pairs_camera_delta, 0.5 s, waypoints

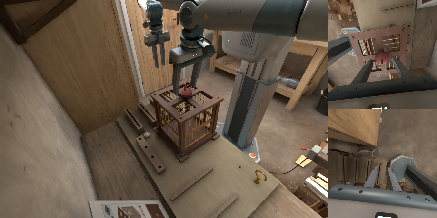R -22 -258 881, 9 76 65, 83 -42 37, 32. L 80 -84 597, -1 64 77, -84 41 -36, 74. Base. Camera 623, -9 -75 -65

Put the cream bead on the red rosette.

R: position x=-1 y=+0 z=+0 rotation rx=+0.1 ry=+0.0 rz=+0.0 | L: position x=-109 y=+1 z=+2 rotation rx=+2.0 ry=+24.6 rz=+16.2 | base forward=+0 left=+0 turn_left=+0.0
